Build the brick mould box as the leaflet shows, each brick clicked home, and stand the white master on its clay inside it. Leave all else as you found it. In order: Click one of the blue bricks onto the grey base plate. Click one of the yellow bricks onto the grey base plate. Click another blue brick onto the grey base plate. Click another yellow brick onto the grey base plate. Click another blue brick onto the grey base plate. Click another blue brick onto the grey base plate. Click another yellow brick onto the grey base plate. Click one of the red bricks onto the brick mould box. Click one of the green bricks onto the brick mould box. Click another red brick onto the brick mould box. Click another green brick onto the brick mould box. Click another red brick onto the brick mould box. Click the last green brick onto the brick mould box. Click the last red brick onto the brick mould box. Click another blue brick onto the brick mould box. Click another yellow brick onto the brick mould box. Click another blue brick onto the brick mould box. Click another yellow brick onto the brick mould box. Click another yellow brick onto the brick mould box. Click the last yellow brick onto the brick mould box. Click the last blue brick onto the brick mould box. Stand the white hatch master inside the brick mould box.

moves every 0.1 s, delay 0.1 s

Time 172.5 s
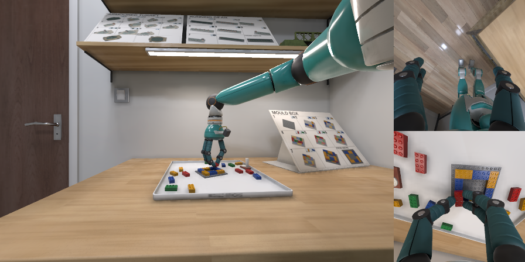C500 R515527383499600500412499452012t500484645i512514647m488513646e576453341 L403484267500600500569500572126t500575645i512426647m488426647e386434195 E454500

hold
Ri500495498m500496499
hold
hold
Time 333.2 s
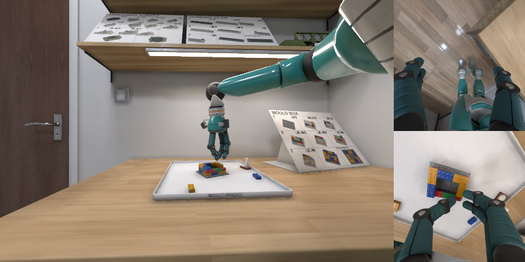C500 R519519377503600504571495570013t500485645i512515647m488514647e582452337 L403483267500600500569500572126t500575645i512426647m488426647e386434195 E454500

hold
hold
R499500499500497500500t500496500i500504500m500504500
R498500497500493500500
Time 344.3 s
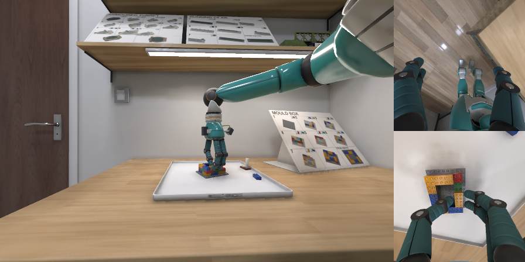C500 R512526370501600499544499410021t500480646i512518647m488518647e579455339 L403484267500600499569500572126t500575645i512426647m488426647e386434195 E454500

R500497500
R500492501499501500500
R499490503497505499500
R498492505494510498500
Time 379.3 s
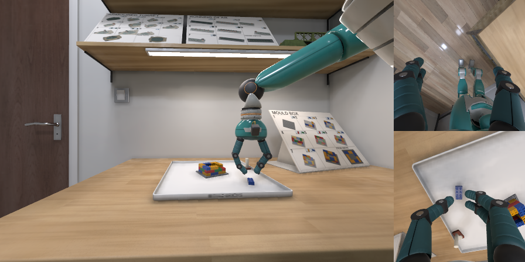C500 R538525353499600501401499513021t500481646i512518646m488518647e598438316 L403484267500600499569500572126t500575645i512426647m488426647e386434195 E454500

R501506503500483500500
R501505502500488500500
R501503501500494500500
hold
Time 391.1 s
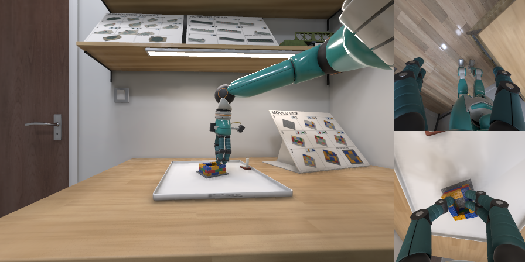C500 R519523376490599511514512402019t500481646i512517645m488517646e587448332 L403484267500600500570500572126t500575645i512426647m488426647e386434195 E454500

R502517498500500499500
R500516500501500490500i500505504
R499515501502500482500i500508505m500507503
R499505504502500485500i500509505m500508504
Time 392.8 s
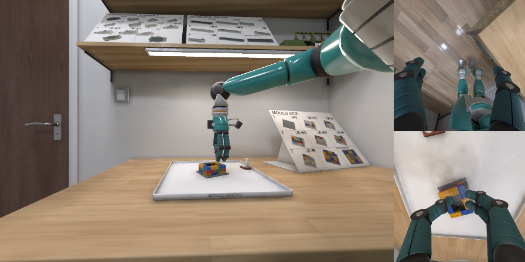C500 R518520376499600507515507401021t500480646i512519647m488519647e584450335 L403484267500600499569500572126t500575645i512426647m488426647e386434195 E454500

R501504504502500503500
R502509500500500506500
R503517497499500509500
R502517497
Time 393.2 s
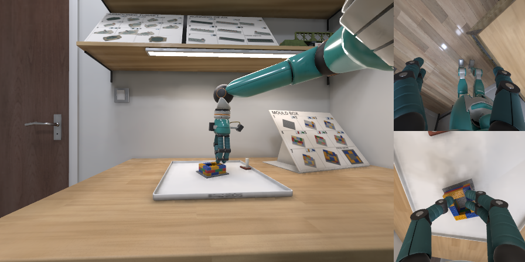C500 R519523377492599510515511402020t500480646i512516645m488518646e587448333 L403484267500600500569500572126t500575645i512426647m488426647e386434195 E454500

R502517498500500499500i500504502
R500516500501500490500i500508504
R498515500502500482500i500511505m500506504
R498506502501500484500i500512505m500507505
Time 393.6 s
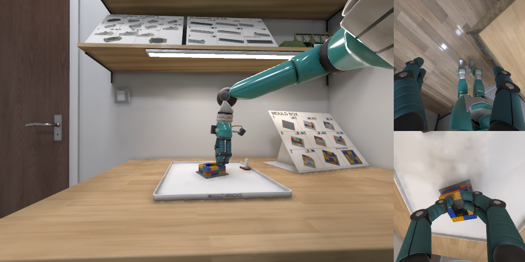C499 R519524377497599512516512402015t500481645i512511644m488514643e583451337 L403484267500600500569500572126t500575645i512426647m488426647e386434196 E454500

R499490505500500495500i500513505m500508506
R499482502496501504500i500512504m500509506
R498485490491501506500i500503501m500504502
R498493486491500504500i500497499m500499499
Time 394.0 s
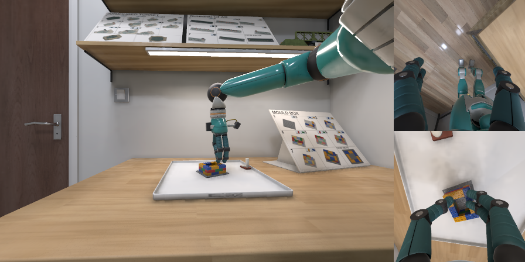C500 R518519376502600508515507401025t500480646i512524649m488521649e583451336 L403484267500600499570500572126t500575645i512426647m488426647e387434195 E454500

R498498493495500502500i500495498m500497498
hold
R500500500i500497499
hold
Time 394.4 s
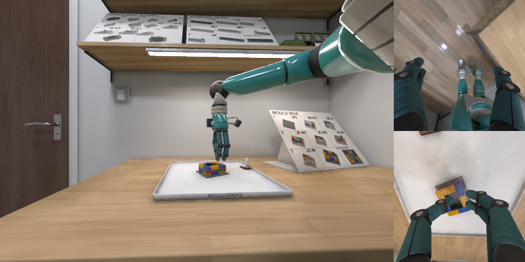C500 R518518373500600501515501401022t500480646i512520647m488519647e583451336 L403484267500600499569500572126t500575645i512426647m488426647e386434195 E454500

R502499501
R505498502500501500500
R514496507500503500500
R526494513499505500500
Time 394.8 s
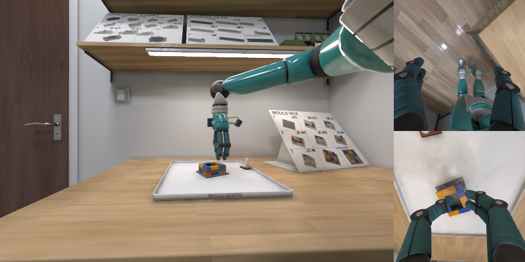C500 R519518374499600501514501401021t500480646i512519647m488519647e584450335 L403484267500600499569500572126t500575645i512426647m488426647e386434195 E454500

R538494519499507500500
R547497524499509500500
R548502525499510499500
R542506522500509500500
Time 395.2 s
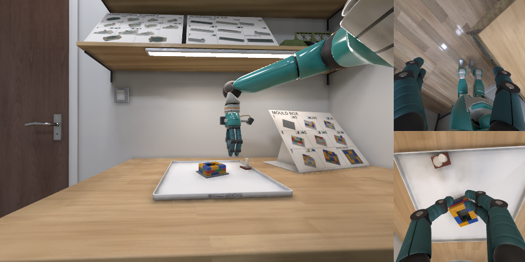C500 R537516383499600499503499400021t500480646i512518647m488519647e589446330 L403484267500600500569500572126t500575645i512426647m488426647e386434195 E454500

R531508516500506500500
R518507509500503499500
R508504503
R503502501500501500500
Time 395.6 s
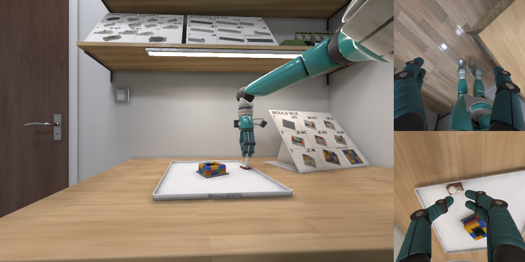C500 R548519389500600499495499400021t500480646i512518647m488519647e590445329 L403484267500600500569500572126t500575645i512426647m488426647e386434195 E454500

hold
hold
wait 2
R499500500
hold
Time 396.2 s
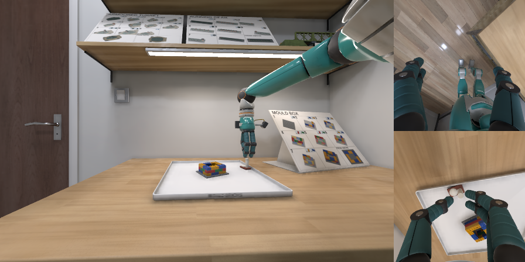C500 R549519389500600499494499400021t500480646i512518647m488519647e590445329 L403484267500600499569500572126t500575645i512426647m488426647e386434195 E454500

R499500500
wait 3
R500501500
R501503499
R501508499
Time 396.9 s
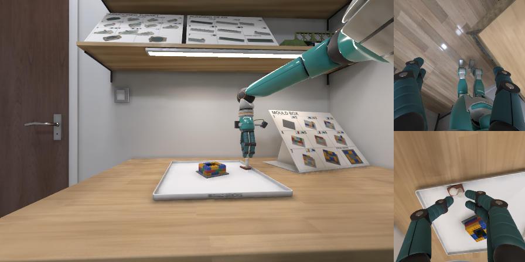C500 R548519389500600499494499400021t500480646i512518647m488519647e590445329 L403484267500600499569500572126t500575645i512426647m488426647e386434195 E454500

R501511500
R500510500
R500507500
hold
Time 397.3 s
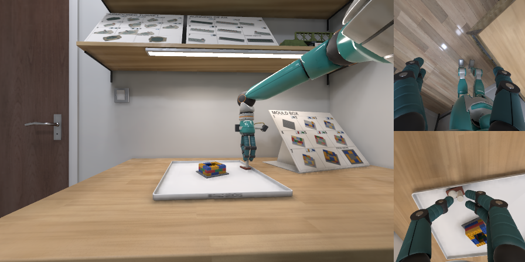C500 R549523389500600499494499400021t500480646i512518647m488519647e589446329 L403484267500600499569500572126t500575645i512426647m488426647e386434195 E454500

hold
hold
Rt500505500i500494500m500494500
hold
Rt500505500i500494500m500494500
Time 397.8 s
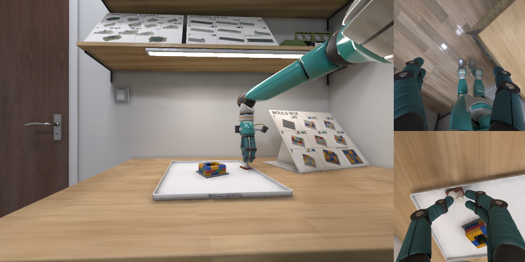C500 R549524388500600499494499400017t500482646i512516647m488517647e589446329 L403484267500600499569500572126t500575645i512426647m488426647e386434195 E454500

Rt500505500i500494500m500494500
Rt500505500i500494500m500494500
Rt500505500i500494500m500494500
Rt500500499i500499499m500494499
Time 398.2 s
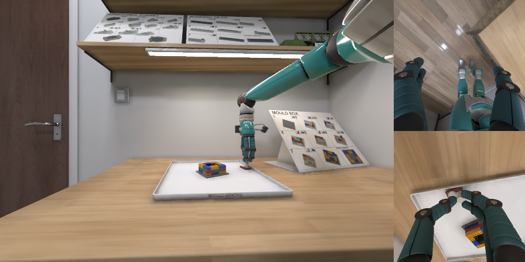C500 R549524388500600499494499400005t500488646i512510647m488510647e589446329 L403484267500600499569500572126t500575645i512426647m488426647e386434195 E454500

Rt500503498i500496498m500498498
Rt500506497i500494497m500497498
Rt500506498i500495498m500500499
hold
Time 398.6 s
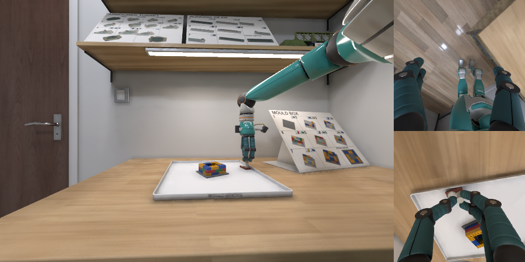C500 R549524388500600499494499400003t500489645i512510647m488507646e589446329 L403484267500600499569500572126t500575645i512426647m488426647e386434195 E454500

Rm500499500
hold
hold
R500497500
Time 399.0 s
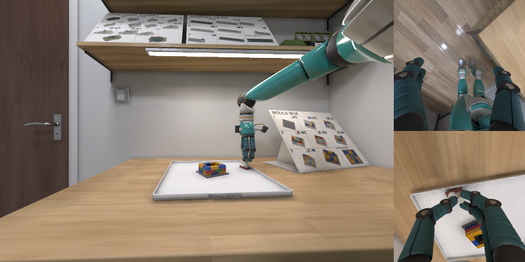C500 R549524388500600499494499400003t500489645i512510647m488507646e589446329 L403484267500600499569500572126t500575645i512426647m488426647e386434195 E454500

R500493500
R499486500500501500500
R496479499500504500500
R488479496500512500500
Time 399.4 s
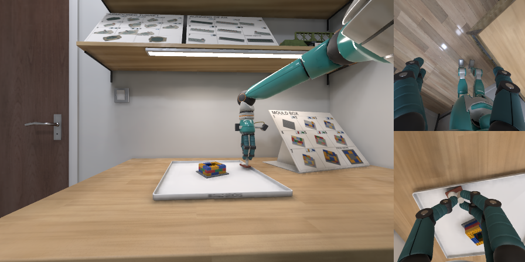C500 R548520388500600499493499400003t500489645i512510647m488507646e590445328 L403484267500600499569500572126t500575645i512426647m488426647e386434195 E454500

R479484492500521500500
R470492489500529500500
R465497487500535500500
R462500486500538500500t500505498i500494498m500498499
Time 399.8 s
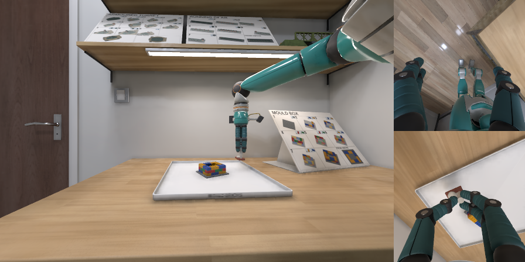C500 R538514385499600499459499409003t500489645i512510647m488507646e588446330 L403484267500600499569500572126t500575645i512426647m488426647e386434195 E454500

R461500486500539500500
R461501486500540500500t500506498m500497499
R463501486499539500500i500493497
R465500487499535501500
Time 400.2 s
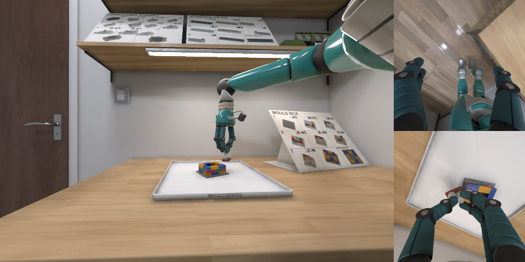C500 R521514378499600500415499447002t500489645i512510647m488507646e582452337 L403484267500600499569500572126t500575645i512426647m488426647e386434195 E454500

R470500490500530501500m500498499e485508511
R481500493500520500500
R490499496500511500500
Rt500505498m500499500
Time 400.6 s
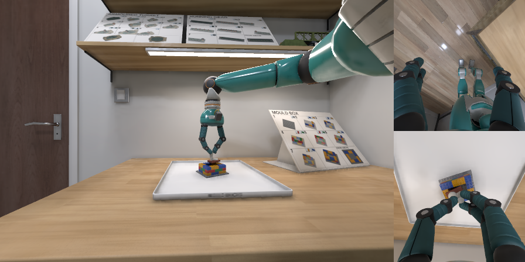C500 R510513374499600500402499482002t500489645i512509647m488506646e578454340 L403484267500600499570500572126t500575645i512426647m488426647e386434195 E454500

Rt500504498i500494498m500501500
hold
Rm500499500
hold
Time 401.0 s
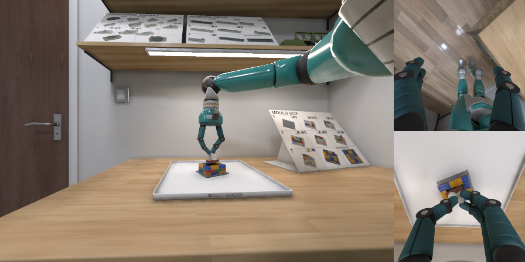C500 R510513374499600500401499484002t500489645i512510647m488507646e577454340 L403483267500600499569500572126t500575645i512426647m488426647e386434195 E454500

hold
hold
hold
hold
R498502501500505500500
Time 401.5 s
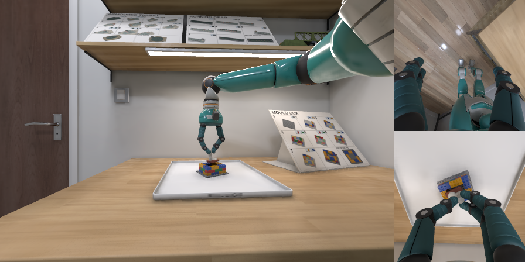C500 R510513374498600500401498484002t500489645i512510647m488507647e578454340 L403484267500600499569500572126t500575645i512426647m488426647e386434195 E454500

R497504501500509500500
R497506501500506500500
R499508500500502500500
R500511500
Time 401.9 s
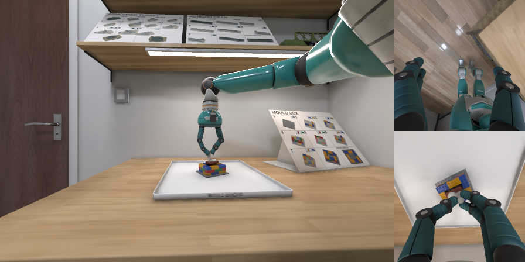C500 R509515375498600500400498492002t500489645i512510647m488507647e577455341 L403484267500600499569500572126t500575645i512426647m488426647e386434195 E454500

R500512499
R500511499
R500510500
R500507500
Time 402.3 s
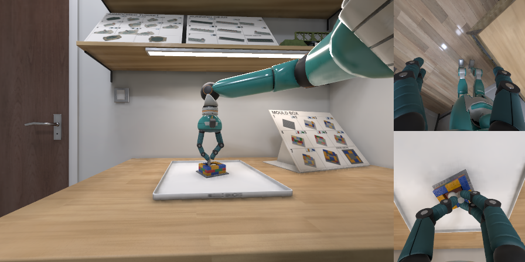C500 R509520375499600500400499492002t500489645i512510647m488507647e577456341 L403484267500600499569500572126t500575645i512426647m488426647e386434195 E454500

R500504500
R500503500
hold
R500501500
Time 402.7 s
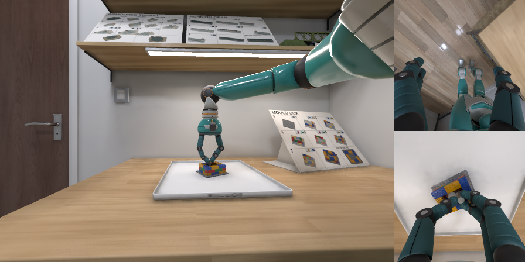C500 R509522375498600500400498492002t500489645i512510647m488507647e577456341 L403484267500600499569500572126t500575645i512426647m488426647e386434195 E454500

hold
hold
Rt500498499i500502500m500500501
Rm500500501
Rt500497499i500502500m500500499
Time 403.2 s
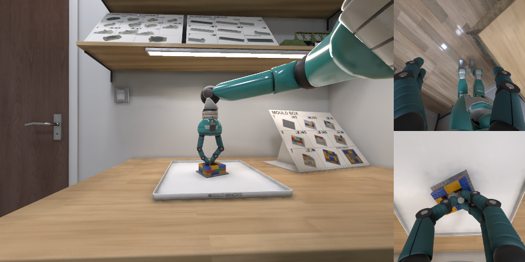C500 R509522375498600500400498492004t500488645i512510647m488507647e577456341 L403484267500600499569500572126t500575645i512426647m488426647e386434195 E454500

Rt500497499i500502499m500500499
Rt500496500i500502499
Rt500495501
Rt500495501i500503500
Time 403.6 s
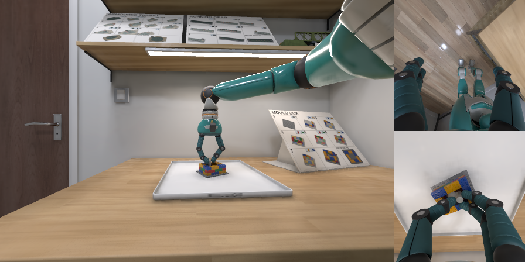C500 R509522375498600500400499492008t500484644i512512646m488507646e577456341 L403484267500600499569500572126t500575645i512426647m488426647e386434195 E454500

Ri500503500
Rt500498501i500503500
Ri500503500
Ri500504500
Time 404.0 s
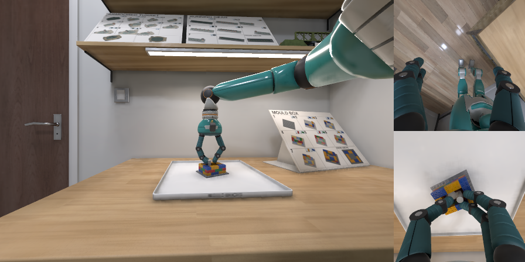C500 R509522375498600500400499492014t500480645i512516646m488507646e577456341 L403484267500600499569500572126t500575645i512426647m488426647e386434195 E454500

hold
Rt500499500i500503500m500513500
Rt500496500i500505500m500516500
hold
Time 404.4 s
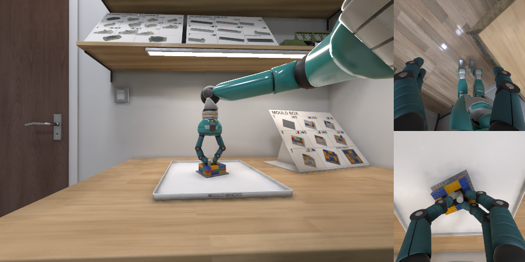C500 R509522375498600500400499492022t500479646i512520646m488515646e577456341 L403484267500600499569500572126t500575645i512426647m488426647e386434195 E454500

hold
hold
hold
R500499500
R500498500
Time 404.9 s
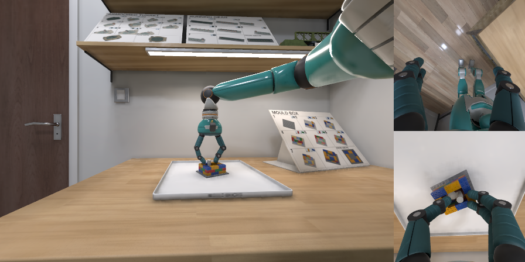C500 R509522375499600500400499492030t500476646i512523646m488522646e577456341 L403484267500600499569500572126t500575645i512426647m488426647e386434195 E454500

R500495500
R500491500
R500485500
R500478498
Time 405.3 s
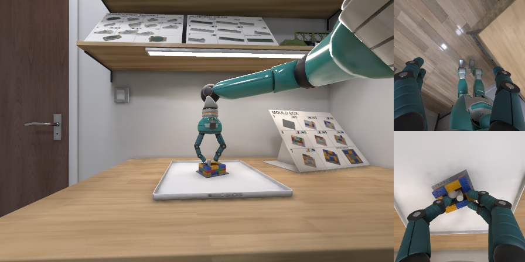C500 R509519375498600500400499492030t500476646i512523646m488523646e577455341 L403484267500600499569500572126t500575645i512426647m488426647e386434195 E454500

R501472496
R503468492
R504467489
R504471487
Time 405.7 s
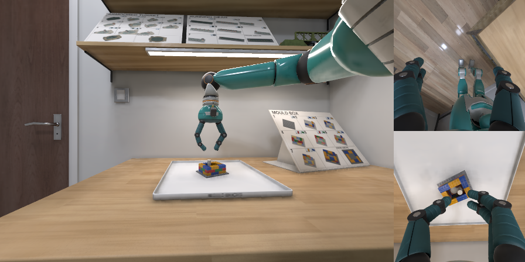C500 R510507372498600500400498492030t500476646i512523646m488523646e579452339 L403484267500600499569500572126t500575645i512426647m488426647e386434195 E454500

R503477488
R502484492
R501492496
R501497498
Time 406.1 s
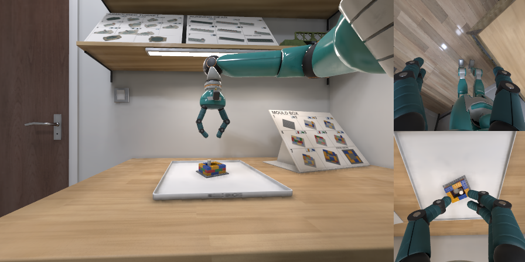C500 R511498368498600500400498492030t500476646i512523646m488523646e580450338 L403484267500600499569500572126t500575645i512426647m488426647e386434195 E454500

hold
hold
hold
hold
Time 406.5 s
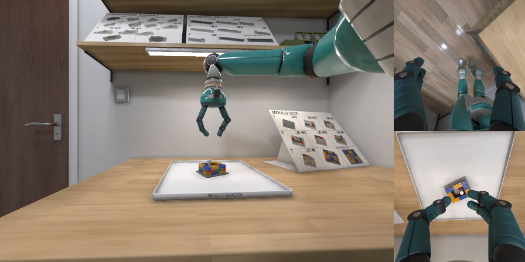C500 R511497367498600500400498492030t500476646i512523646m488523646e580450338 L403484267500600499569500572126t500575645i512426647m488426647e386434195 E454500

hold
hold
hold
hold
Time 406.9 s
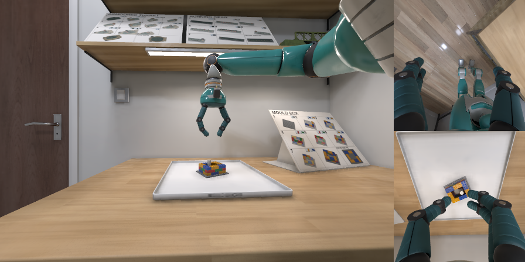C500 R511497367498600500400498492030t500476646i512523646m488523646e580450338 L403484267500600499569500572126t500575645i512426647m488426647e386434195 E454500

hold
hold
hold
hold
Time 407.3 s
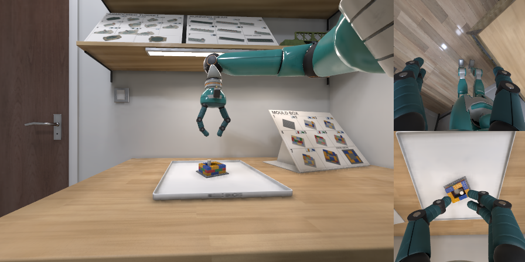C500 R511497367498600500400498492030t500476646i512523646m488523646e580450338 L403484267500600499569500572126t500575645i512426647m488426647e386434195 E454500

done
